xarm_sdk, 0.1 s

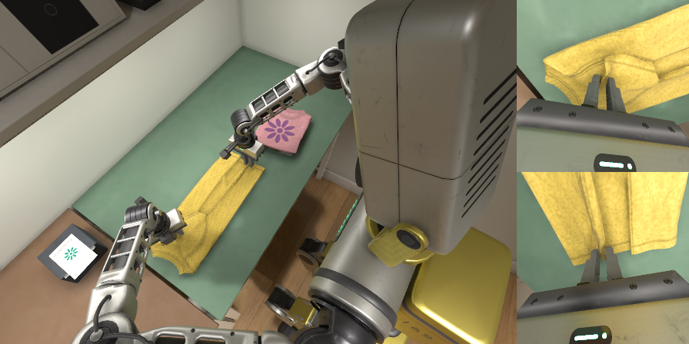R 473 -158 804, -4 -1 -100, 100 4 -4, 12. L 497 181 813, 1 -15 -99, -43 -89 13, 13. Base. Camera 137 228 1595, 31 -41 -86, -81 -58 -2
right.set_servo_cartesian([473.2, -158.3, 804.5, -177.7, 0.3, 92.2])
right.set_gripper_position(96)
left.set_servo_cartesian([497.4, 180.6, 812.6, 172.3, -4.1, -25.5])
left.set_gripper_position(102)
base.move(0.0, 0.0, 0.0)

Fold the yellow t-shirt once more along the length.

right.set_servo_cartesian([476.7, -158.1, 803.5, -178.4, 0.1, 92.2])
right.set_gripper_position(150)
left.set_servo_cartesian([498.9, 182.7, 811.7, 174.4, -3.2, -25.6])
left.set_gripper_position(148)
base.move(0.1, 0.0, 0.0)
